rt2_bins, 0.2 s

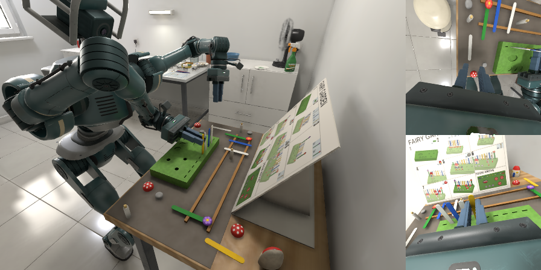R 442 13 85, 98 1 -21, 1 -100 0, 11. L 398 261 131, 11 -25 -96, -13 -96 24, 24. Base. Camera 671 -448 432, -37 76 -54, 90 44 0

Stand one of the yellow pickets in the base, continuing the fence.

0 128 128 124 128 128 128 255 128 128 128 128 128 128 199 128 128 128
